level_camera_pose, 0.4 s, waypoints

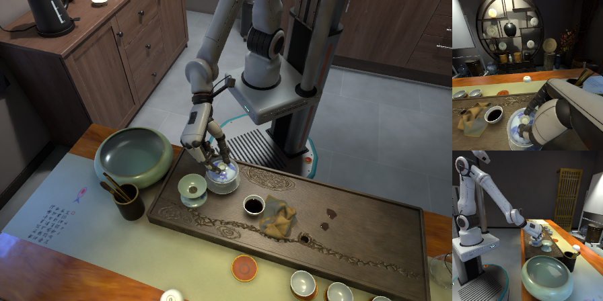R -13 772 574, 49 79 -38, -60 -1 -80, 11, tips 22 43 177, 22 88 179, 9 63 95, -14 59 85, -31 57 77. Camera 1623, 0 78 63, 100 -1 0
R497693394549579462440499420011t500500500i500500500m500500500r500500500l500500500

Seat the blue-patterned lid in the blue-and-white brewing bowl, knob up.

R497693394549579462440499420012t500499500i500501500
